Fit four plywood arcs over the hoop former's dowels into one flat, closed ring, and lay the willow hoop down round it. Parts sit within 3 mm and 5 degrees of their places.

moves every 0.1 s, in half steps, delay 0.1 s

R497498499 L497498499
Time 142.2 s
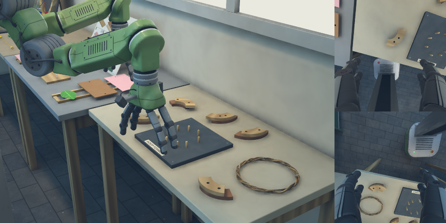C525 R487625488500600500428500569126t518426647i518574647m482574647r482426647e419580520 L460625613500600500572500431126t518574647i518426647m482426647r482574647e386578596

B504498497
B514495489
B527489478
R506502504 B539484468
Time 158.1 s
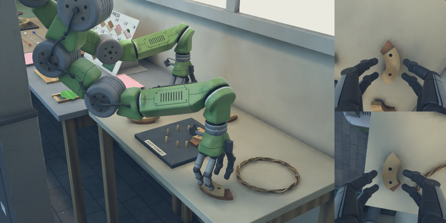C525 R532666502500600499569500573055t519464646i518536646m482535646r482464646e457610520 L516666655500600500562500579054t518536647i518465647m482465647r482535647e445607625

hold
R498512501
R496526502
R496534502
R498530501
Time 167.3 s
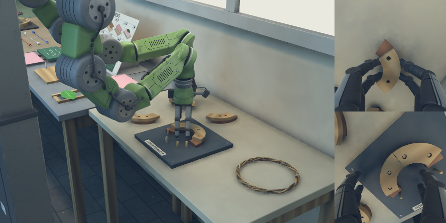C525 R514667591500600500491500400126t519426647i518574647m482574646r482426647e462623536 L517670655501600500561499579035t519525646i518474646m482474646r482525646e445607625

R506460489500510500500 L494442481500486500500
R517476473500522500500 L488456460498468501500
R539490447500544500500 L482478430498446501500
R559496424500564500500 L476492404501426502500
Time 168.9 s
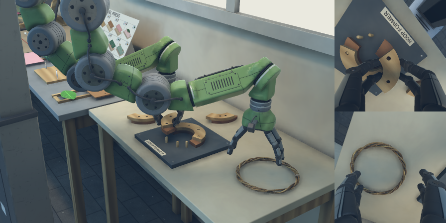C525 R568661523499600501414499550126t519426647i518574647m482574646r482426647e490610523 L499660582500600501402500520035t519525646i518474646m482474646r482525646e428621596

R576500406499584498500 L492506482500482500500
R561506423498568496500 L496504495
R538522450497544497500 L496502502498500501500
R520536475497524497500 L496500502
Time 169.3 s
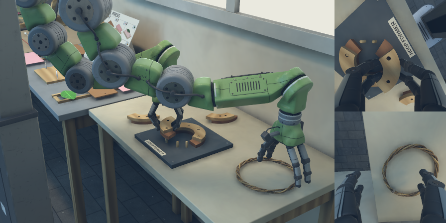C525 R582662504499600501452499588126t519426647i518574647m482574646r482426647e505602515 L498662578499600501400499508035t519525646i518474646m482474646r482525646e427622594

R505544491
R500538500
R498522501
R499506503
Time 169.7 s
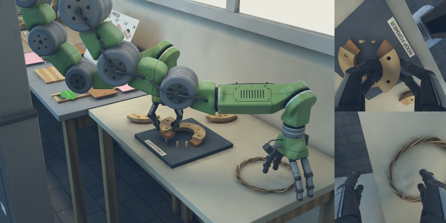C525 R584670502500600500458500591126t519426647i518574647m482574646r482426647e507602514 L498662578499600500400499508035t519525646i518474646m482474646r482525646e427622594

R498500501
hold
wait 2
L498500501
L497504503
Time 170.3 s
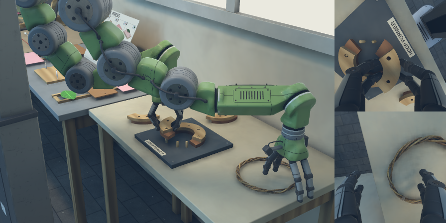C525 R584671502500600500458500591126t519426647i518574647m482574646r482426647e507602514 L498662578499600500400499508035t519525646i518474646m482474646r482525646e427622594

L496510502
L498518501
L498526501
L498528501
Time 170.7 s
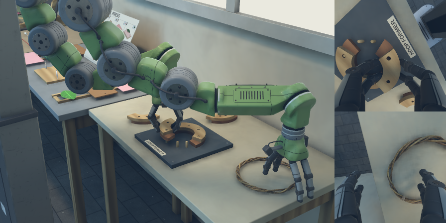C525 R584671502500600500458500591126t519426647i518574647m482574646r482426647e507602514 L498665578499600500400499508035t519525646i518474646m482474646r482525646e426623594

L498524501
L498518501
hold
hold
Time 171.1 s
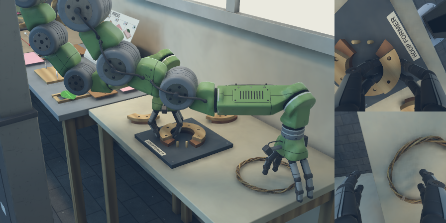C525 R584671502500600500458500591126t519426647i518574647m482574646r482426647e507602514 L498670578499600500400499508034t519526646i518475646m482475646r482526646e425624594

L498500501
hold
Li501524492m501524492r501474491
Lt500486496i501518495m501518495r501480494
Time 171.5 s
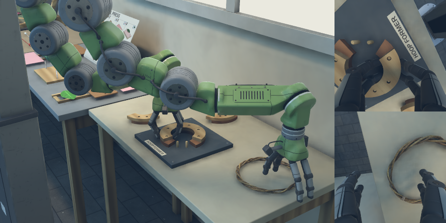C525 R584671502500600500458500591126t519426647i518574647m482574646r482426647e507602514 L499670578499600500400499508034t519526646i518475646m482475646r482526646e426624594

Lt500495499i500506499m500506499r500493499
L498502501t500501500i500500499m500500499r500501500
Lt500501500i500499500m500499500r500501500
L496500502t500502500i500499500m500499500r500501500
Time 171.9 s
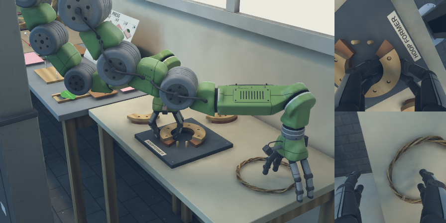C525 R584671502500600500458500591126t519426647i518574647m482574646r482426647e507602514 L499670578499600500400499508038t519528647i518474646m482473646r482528647e426624594

L496498502t500502500i500498500m500498500r500502500
L498494501t500505500i500494500m500495500r500505500
L498488501t500506500i500492500m500491500r500507500
L497480499m500493500
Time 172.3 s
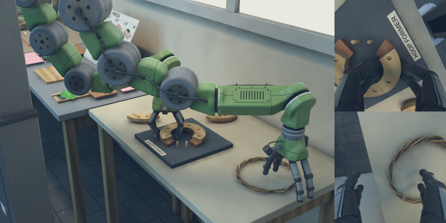C525 R584671502500600500458500591126t519426647i518574647m482574646r482426647e507602514 L499670578499600500400499508045t519531647i518470646m482470646r482531647e425624594

L497464499t500503500m500496500
L496452502499502498500
L494458507499508498500
L488474518500518500500
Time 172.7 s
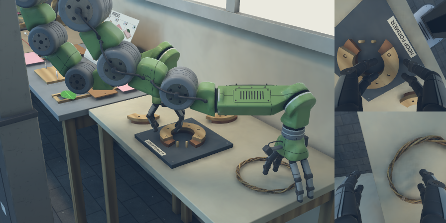C525 R584671502500600500458500591126t519426647i518574647m482574646r482426647e507602514 L498662578500600500401500511054t519535646i518465646m482465646r482535647e426623594

L477488538501540502500
L466496559501562502500
L457500574500578500500
L452500583500588500500
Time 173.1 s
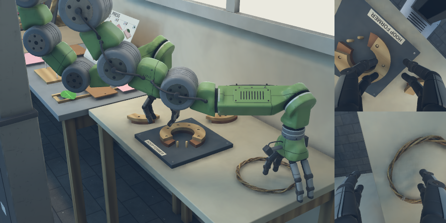C525 R584671502500600500458500591126t519426647i518574647m482574646r482426647e507602514 L492660589500600500412500548054t519535646i518465646m482465646r482535647e420623599

L451498585502592499500
L450500588502594499500
L450500588503594501500
L453502584503590501500
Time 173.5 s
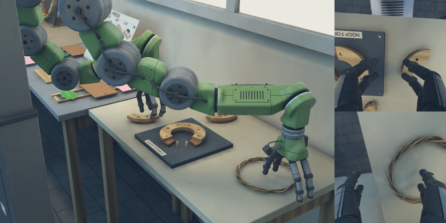C525 R584671502500600500458500591126t519426647i518574647m482574646r482426647e507602514 L484660605501600500452500588054t519535646i518465646m482465646r482535647e412623602

L460506571501576502500
L468512554501560502500
Re502502499 L481522532502536499500e479486502
L491530515502516499500
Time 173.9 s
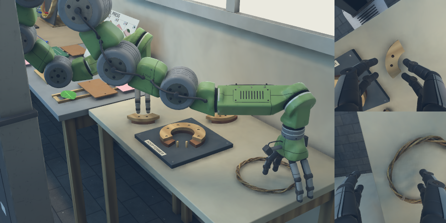C525 R584671502500600500458500591126t519426647i518574647m482574646r482426647e507602514 L476663618500600500501500600054t519535646i518465646m482465646r482535647e403620605

L495524504
L496514502
hold
L497502499500502500500
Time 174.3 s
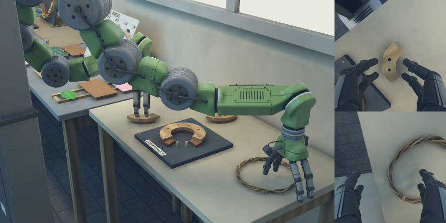C525 R584671502500600500458500591126t519426647i518574647m482574646r482426647e507603514 L476666619500600500503500600054t519535646i518465646m482465646r482535647e402621604

hold
hold
L498512501
L499526503
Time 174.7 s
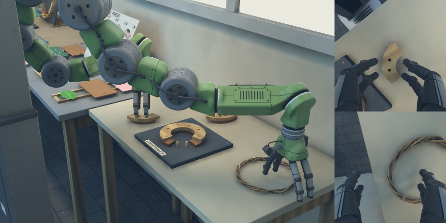C525 R584671502500600500458500591126t519426647i518574647m482574646r482426647e507603514 L476667619500600500504500600054t519535646i518465646m482465646r482535647e402621604

L499534503
L500532500
L497520499
hold
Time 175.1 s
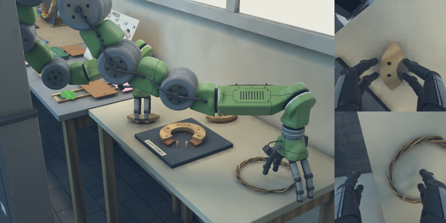C525 R584671502500600500458500591126t519426647i518574647m482574646r482426647e507603514 L476673619500600500504500600054t519535646i518465646m482465646r482535647e401623604

hold
L498498501
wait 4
L498500501
hold
hold
L498498501
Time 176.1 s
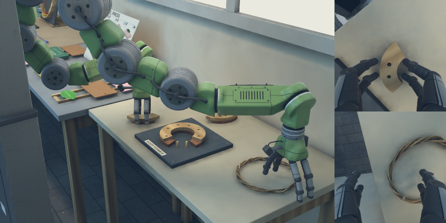C525 R584671502500600500458500591126t519426647i518574647m482574646r482426647e507603514 L476674619500600500504500600054t519535646i518465646m482465646r482535647e401623604

Lt500495500i500505500m500505500r500495500
Lt500489500i500511500m500511500r500489500
Lt500488500i500511500m500511500r500488500
Lt500496500i500504500m500504500r500496500
Lt500496498i500507498m500507498r500493498
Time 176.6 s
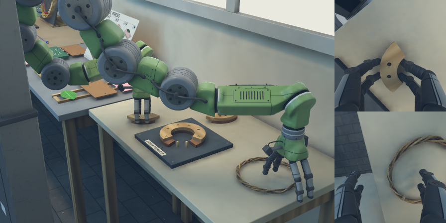C525 R584671502500600500458500591126t519426647i518574647m482574646r482426647e507603514 L476673619500600500504500600038t519526647i518472646m482472647r482527647e401623604

Lt500489496i500518495m500517495r500483494
Lt500482494i500526491m500526491r500474491
hold
L498494501r500476491
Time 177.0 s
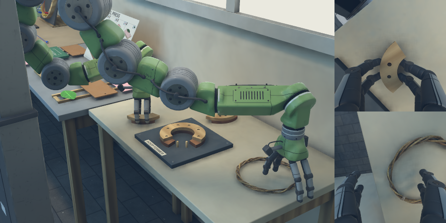C525 R584671502500600500458500591126t519426647i518574647m482574646r482426647e507603514 L476674619500600500504500600035t519525646i518474646m482474646r482526646e401623604

L498488501
L498470501
L497450499
L502440490
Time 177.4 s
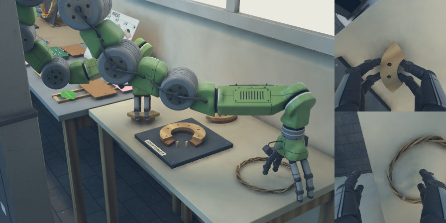C525 R584671502500600500458500591126t519426647i518574647m482574646r482426647e507603514 L476670619500600500504500600035t519525646i518474646m482474646r482526646e401622604

L513446475
L531464448
L551484418
L566496393500502500500
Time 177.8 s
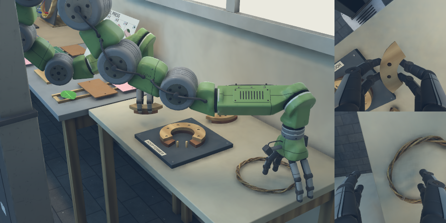C525 R584671502500600500458500591126t519426647i518574647m482574646r482426647e507603514 L482660609500600501504499600035t519525646i518474646m482474646r482526646e408618604

L572498380
L574498376
L576498374497502499500
L574498376
